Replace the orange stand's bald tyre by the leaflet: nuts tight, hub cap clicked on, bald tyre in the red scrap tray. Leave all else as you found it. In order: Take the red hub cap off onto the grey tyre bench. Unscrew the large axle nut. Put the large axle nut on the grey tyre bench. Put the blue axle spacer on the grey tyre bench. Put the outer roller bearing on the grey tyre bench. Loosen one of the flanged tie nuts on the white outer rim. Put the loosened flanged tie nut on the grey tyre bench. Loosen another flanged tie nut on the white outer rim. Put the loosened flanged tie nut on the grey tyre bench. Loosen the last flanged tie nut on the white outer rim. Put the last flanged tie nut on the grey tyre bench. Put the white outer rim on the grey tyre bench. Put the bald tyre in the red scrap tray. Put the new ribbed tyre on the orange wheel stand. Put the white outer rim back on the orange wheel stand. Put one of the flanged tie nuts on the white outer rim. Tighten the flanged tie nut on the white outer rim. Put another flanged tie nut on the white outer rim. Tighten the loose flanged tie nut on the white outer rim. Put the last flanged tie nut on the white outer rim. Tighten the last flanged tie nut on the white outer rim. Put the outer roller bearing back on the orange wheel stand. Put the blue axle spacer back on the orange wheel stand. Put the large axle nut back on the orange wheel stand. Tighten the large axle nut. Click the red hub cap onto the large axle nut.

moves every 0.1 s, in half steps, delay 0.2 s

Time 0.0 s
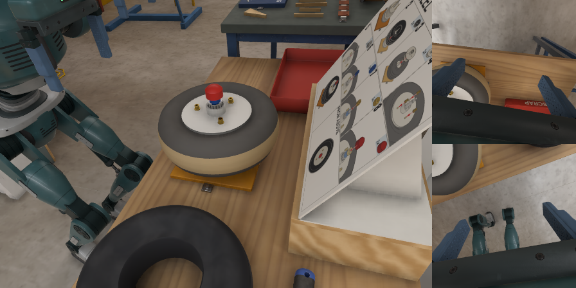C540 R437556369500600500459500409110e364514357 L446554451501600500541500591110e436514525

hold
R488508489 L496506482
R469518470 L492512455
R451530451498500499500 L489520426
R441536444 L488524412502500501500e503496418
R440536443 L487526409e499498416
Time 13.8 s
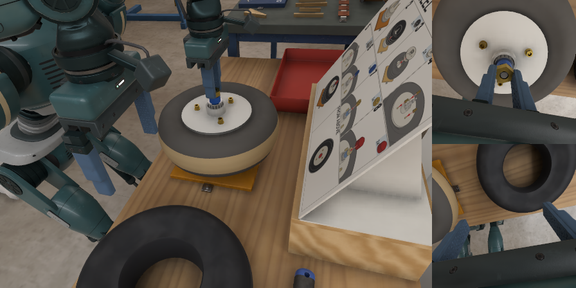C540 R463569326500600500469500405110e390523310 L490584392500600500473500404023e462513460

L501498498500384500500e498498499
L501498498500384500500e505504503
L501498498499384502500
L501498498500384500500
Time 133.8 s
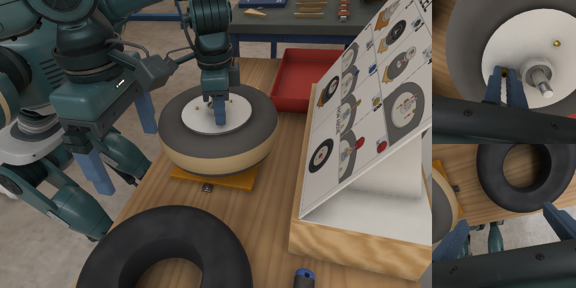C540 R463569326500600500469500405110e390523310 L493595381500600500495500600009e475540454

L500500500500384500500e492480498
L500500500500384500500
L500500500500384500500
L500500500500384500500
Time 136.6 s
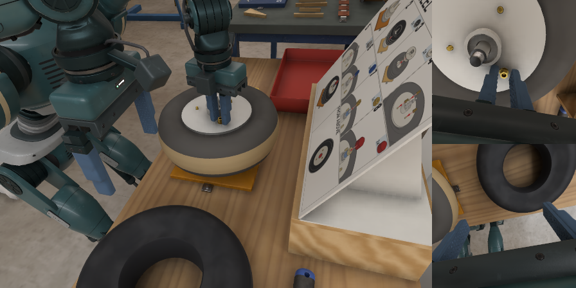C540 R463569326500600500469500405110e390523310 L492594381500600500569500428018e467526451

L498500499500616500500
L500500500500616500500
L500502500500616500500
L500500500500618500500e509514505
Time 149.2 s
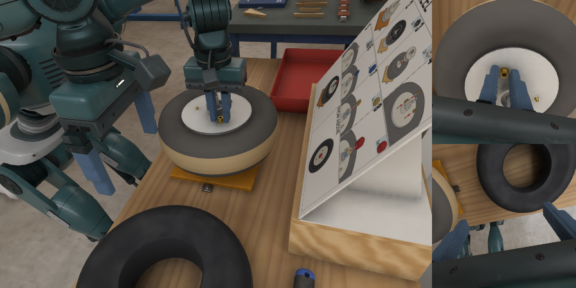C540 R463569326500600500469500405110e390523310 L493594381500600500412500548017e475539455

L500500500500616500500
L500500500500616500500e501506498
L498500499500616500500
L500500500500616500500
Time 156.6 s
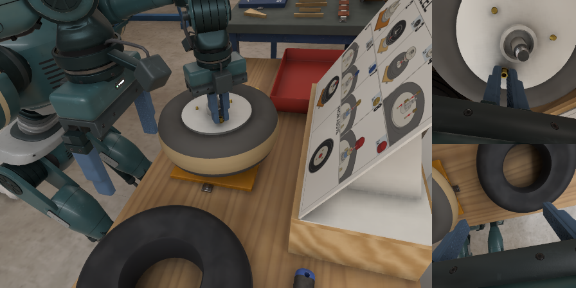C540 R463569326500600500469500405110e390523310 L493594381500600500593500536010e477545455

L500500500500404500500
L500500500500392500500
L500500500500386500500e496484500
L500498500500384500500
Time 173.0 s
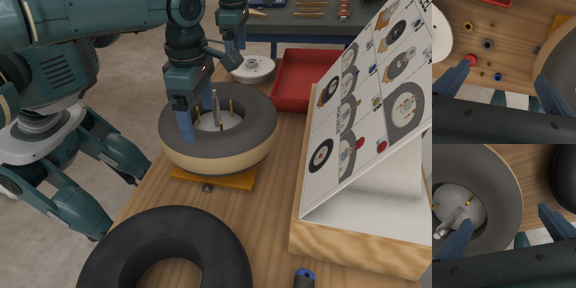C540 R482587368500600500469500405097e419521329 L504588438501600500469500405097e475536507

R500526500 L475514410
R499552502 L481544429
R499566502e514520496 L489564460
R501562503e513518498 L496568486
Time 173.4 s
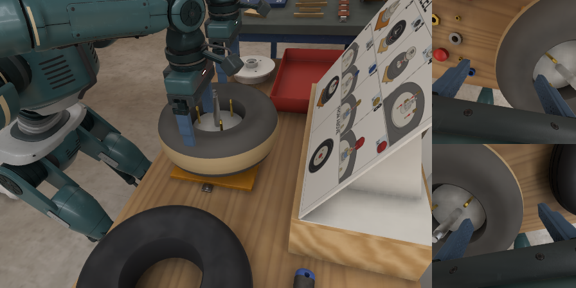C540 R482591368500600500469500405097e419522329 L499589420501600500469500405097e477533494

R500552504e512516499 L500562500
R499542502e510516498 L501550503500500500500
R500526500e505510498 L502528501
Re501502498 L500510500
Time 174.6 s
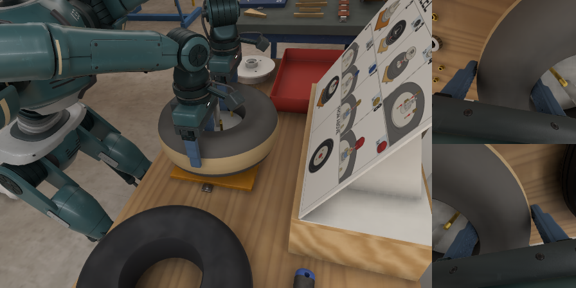C540 R482605368500600499469499405077e423527328 L498605417501600500469500405077e481540489

R500498504503500499490
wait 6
L502496501
hold
hold
hold
R500478504 L500476500
R500456504 L500454500
R499428502501498498500 L500426500
R499412502 L498412499
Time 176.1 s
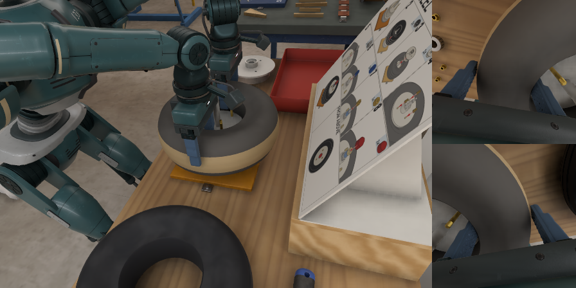C540 R482604369499600500469500405077e423527328 L498603417500600501468501405077e480539489

R499402502e480462512 L500402500
R499396502e480462517 L498398499
R498392504e483464516 L500396500
R498396504e485470515 L498398499
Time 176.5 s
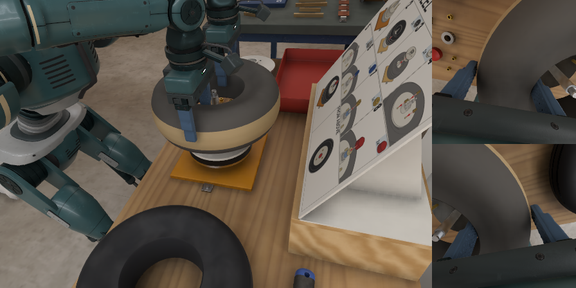C540 R482584368499600500469500405077e418519330 L498582417500600500468500405077e477531489

R498406504e487474516 L501408498
R497422501e491480513 L499422497
R498452504e495486509 L498452499
R498480504 L500480500
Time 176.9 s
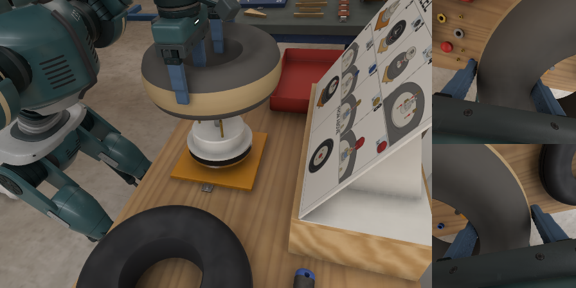C540 R482567368499600499468499405077e416515332 L498566417500600500468500405077e475525487

hold
hold
R499500502502498501520
hold
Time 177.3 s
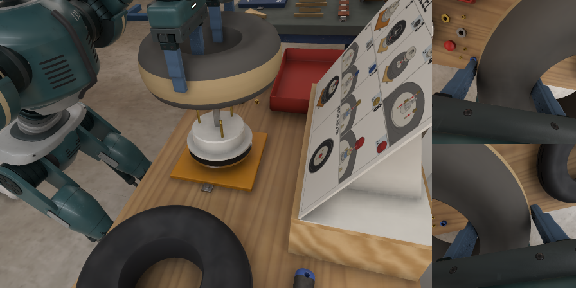C540 R482563369500600499468499405077e415513334 L498562417500600500468500405077e473523486

R500502500500498500500
hold
R497498501501498498507
R497484501
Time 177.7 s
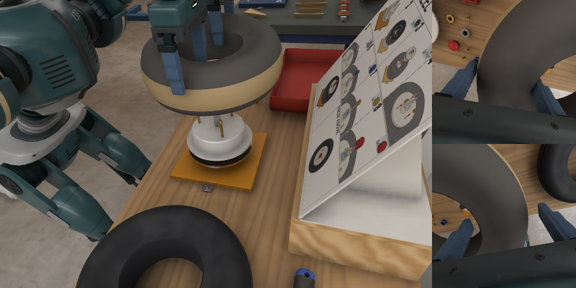C540 R482563369500600500469500405097e416513334 L498563417502600504469504405077e473523485

R498464499500500500500
R499448502
R496442498 L499490502
R485448469500506500500 L507490526492498502500
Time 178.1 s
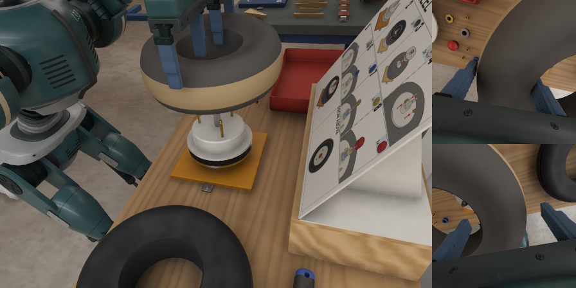C540 R482558369500600500470500405104e415512334 L498563417502600504469504405077e473523485

R472460438500512500500e463488476 L511492556492492502500
R462486414500516500500e449498455 L511492583492480502500
R456510404500516500500e443512441 L504484595490468502500
R453524396500516500500e442522435 L499482597490462502500
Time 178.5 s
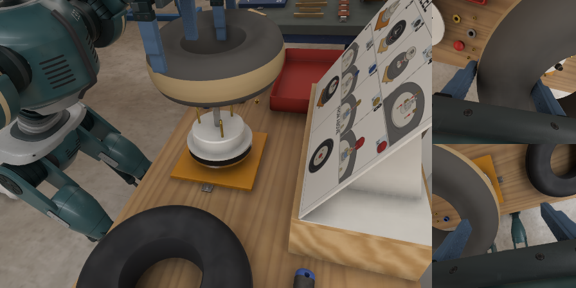C540 R477548358500600500463500407104e409510331 L500563428502600504475504403077e473523494

R453526396500514500500e441524440 L497486596492460502500
R453524396498514499500e442526447 L498494594492462502500
R455524397498516499500e444530452 L501498591491462500500
R454524399500516500500e448532457 L502502585491462500500
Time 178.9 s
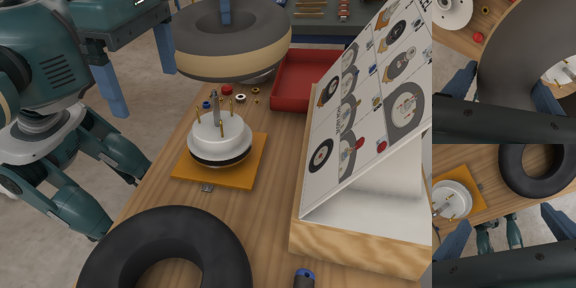C540 R469553339500600501454501411104e399513321 L500562446501600504500504400077e469524508

R453526396499516502500e451534460 L504506582491462500500
R453526396499516502500e451534465 L506510578492462498500
R454526399500514500500e455534469 L510512575492462498500
R454530399500514500500e456536472 L512516572492462498500
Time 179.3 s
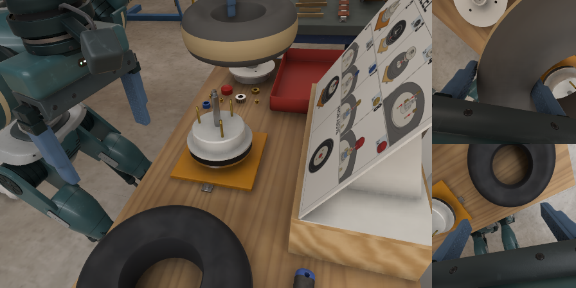C540 R460558317500600500444500417104e388520311 L501564464500600503528503404077e464529523

R457540402498516499500e461538475 L517518566493462496500
R465564420498516499500e466544475 L526520554494462494500
R474586439500516500500e474558473 L538520543494462494500
R485598465499514502500 L551522523492462494500
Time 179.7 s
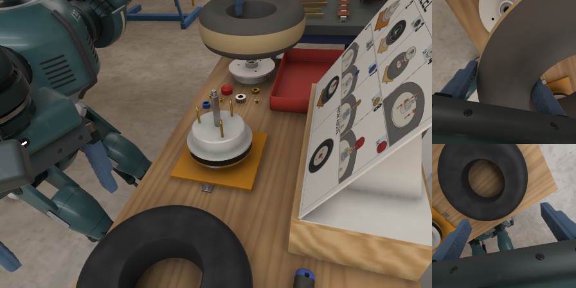C540 R451566297500600500436500424104e379528305 L504570480498600503555504416077e459534533

R495600484500514500500 L563524504492462494500
R497588496500512500500e490546485 L570524483494462494500
R498572499500510500500 L576522468495462493500
R498542499 L578518455496464491500
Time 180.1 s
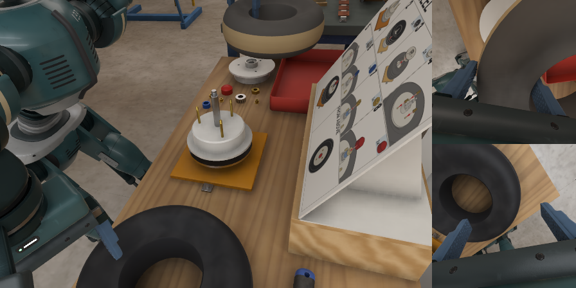C540 R448588290500600500427500431104e374541299 L517578484497600502579504439077e462537530

L580518452494464490500
L583518451496462491500e537498429
R500498500 L584518452497462489500e539504421
L584516452497464489500e536510415
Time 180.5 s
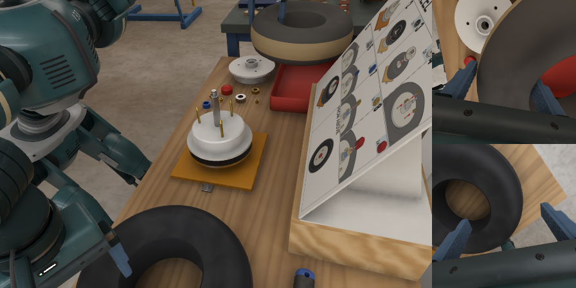C540 R448594290500600500426500433104e374544299 L533584475496600501593504464077e472537515

L581514454497470489500e533518409
L573510464498478490500e528524404
L561506475499488488500e521528418
L539498487e509514453
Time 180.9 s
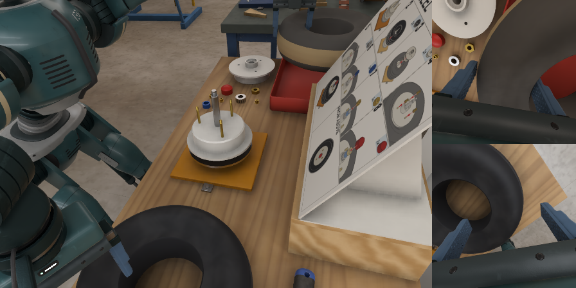C540 R448594290500600500426500433104e374543299 L547589468496600500599504485077e479540499

Le503498490
hold
hold
hold
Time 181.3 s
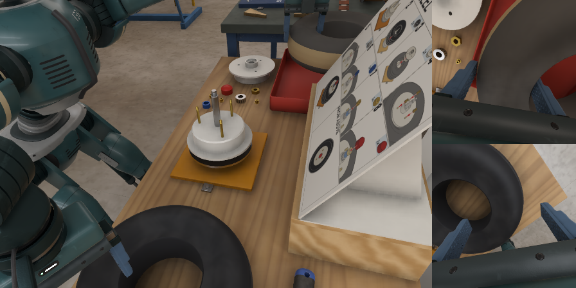C540 R448593290500600500426500433104e374543299 L552591466497600500599503488077e482545485

hold
R496500500 L508486498
L511484497
R496498500
hold
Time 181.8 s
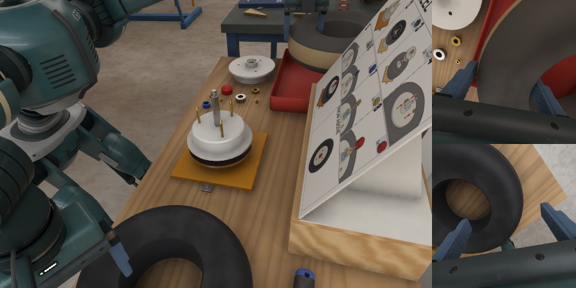C540 R448594290500600500426500433104e374544299 L553591466497600500599503488077e482545485

hold
hold
L507516499
L507546499
L506570501
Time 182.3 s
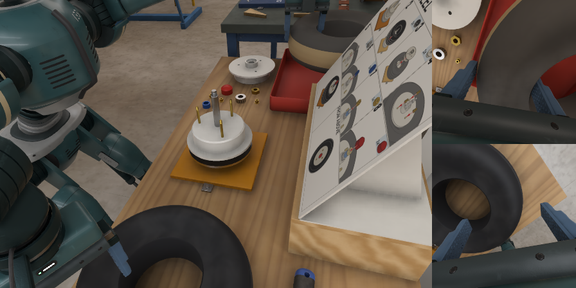C540 R448593290500600500426500433104e373544299 L553591465497600500599503488077e482545485

L507572499
L505564498
L507552499
L507538499
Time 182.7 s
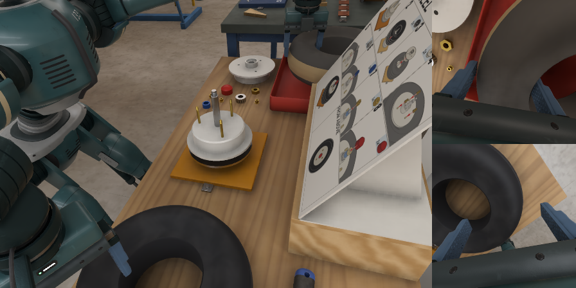C540 R448593290500600500426500433104e373544299 L553605465497600500599503488077e483551488

L507526499
L505510498
hold
hold
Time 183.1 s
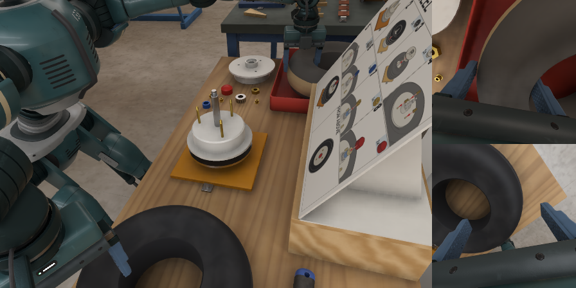C540 R448593290500600500426500433104e373544299 L554616465498600500599502488077e484555490

hold
L503500499499498497520
hold
hold
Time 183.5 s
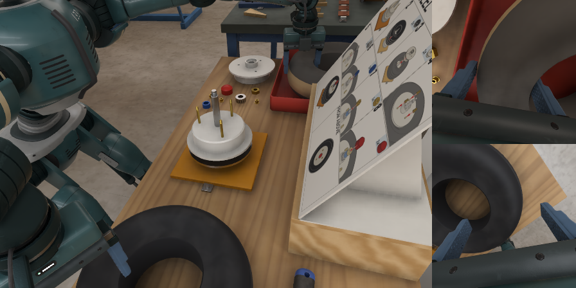C540 R448593290500600500426500433104e373544299 L554616465499600500599501488077e483555491

L499504502
R500504500500500500497 L499498502
R498526499e496520495 L499466502
R496550500 L496436503500502500500
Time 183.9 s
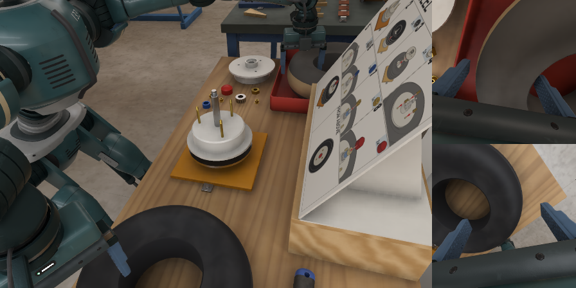C540 R448593290500600500426500433104e373544299 L554616465500600500599500488097e483555491

R496570500 L490428506500512500500
R497574501499500497500 L485440512500522500500
R499570502 L483456516500530500500e492466528
R500562500 L481468515502536501469
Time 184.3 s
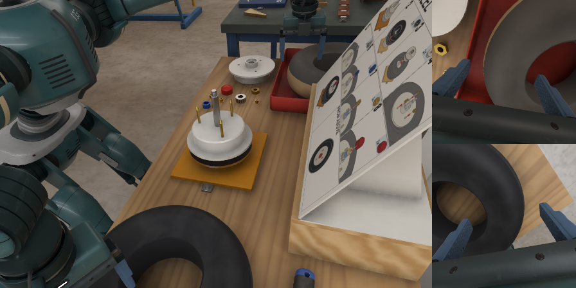C540 R447607290500600500426500433101e372549297 L552603467501600500598499481097e482549494

R500550500 L480478517502540501500
R500540500500500500460 L475484521499540502500
R500522500500500500460 L473488522499538502500
R500506500500500500460 L473490522500538500500
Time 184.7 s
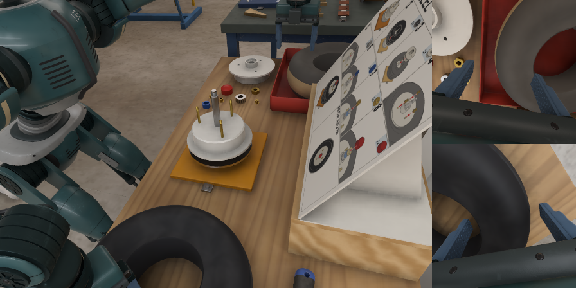C540 R447617290501600500426500433100e372552297 L549598470501600501591500458082e480545499

R500500500500500500460 L473494522500540500500
R502498501500500500460 L473498524500538500500
R504498502500500500490 L472500523500538500500
R504498502500500500490 L473500522500538500500
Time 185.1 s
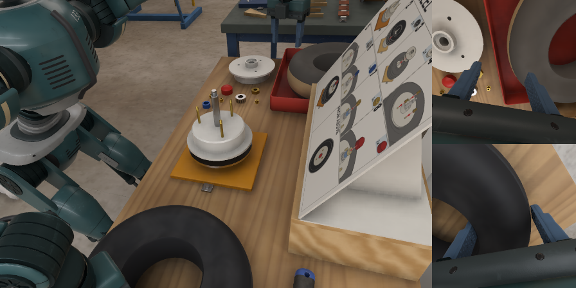C540 R447619290500600500426500433077e372552297 L542596475501600500573500431066e476543511

R502498501500500500490 L473500522500538500500
L473502522499538502500
L472502523499540502500
L473500524500540500500
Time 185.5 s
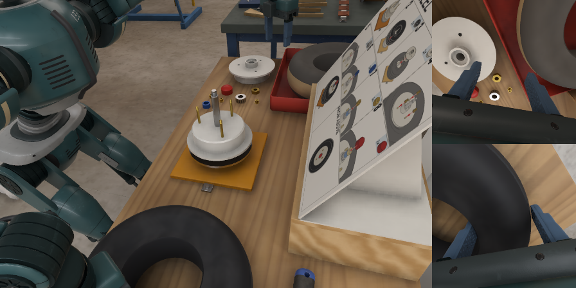C540 R447619290500600500426500433077e372553297 L536596479501600500551500414066e472543519

L473500524502538501500
L473500522502538501500
L473502522500538500500
L473502522500538500500
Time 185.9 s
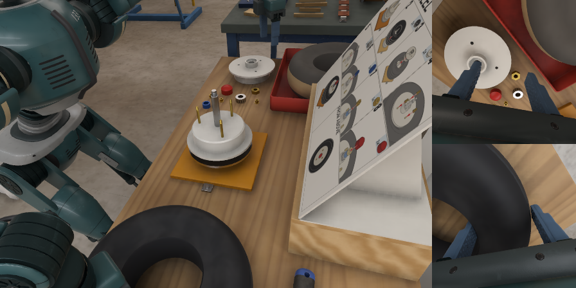C540 R447619290500600500426500433077e372552297 L530596484500600501525500403066e468544526

L472504523500538500500e477502531
L473506522500538500500
L474510523499538502500
L475514521499538502500
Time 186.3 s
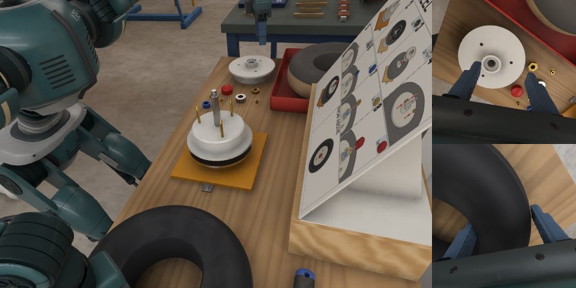C540 R447619290500600500426500433077e372552297 L525597489501600500497500400066e463545533

L479522518500536500500
L484528514500530500500
L492520507500518500500
L496508503
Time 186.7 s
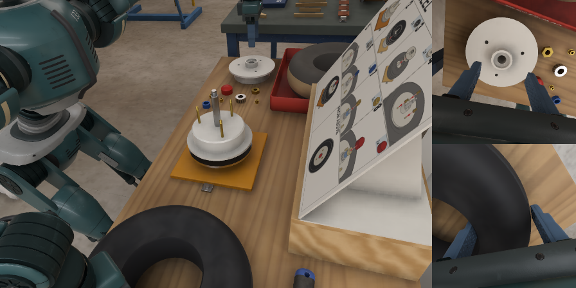C540 R447619290500600500426500433077e372552297 L520601493501600500471500404066e460548538

hold
hold
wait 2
L500502500
L497504501
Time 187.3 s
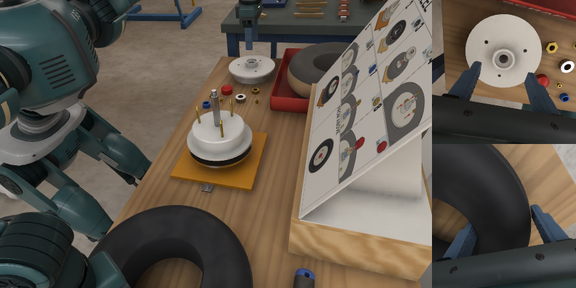C540 R447619290500600500426500433077e372552297 L520602493501600500469500405066e459549538

hold
hold
hold
R504470502
R501438503
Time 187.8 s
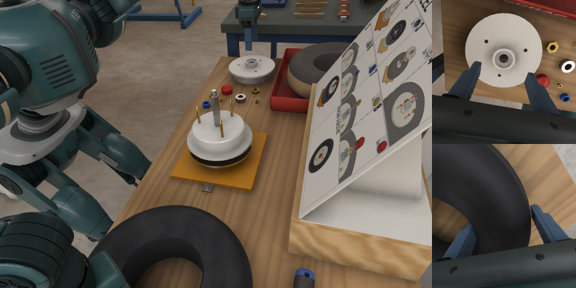C540 R447619290500600500426500433077e372552297 L519603493501600500469500405066e459549538

R503400504
R506368506
R504360505
R504364505
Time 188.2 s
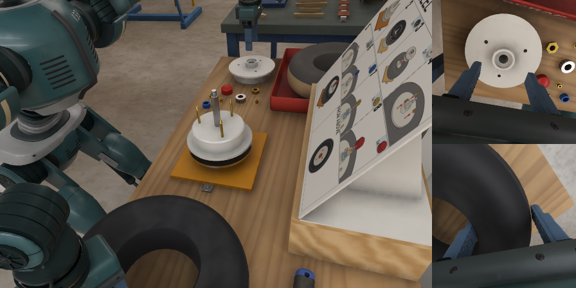C540 R446603290495600497426495433077e373549298 L519603493501600500469500405066e459549538

R502370505
R503370506
R504372514
R507376524e517456516
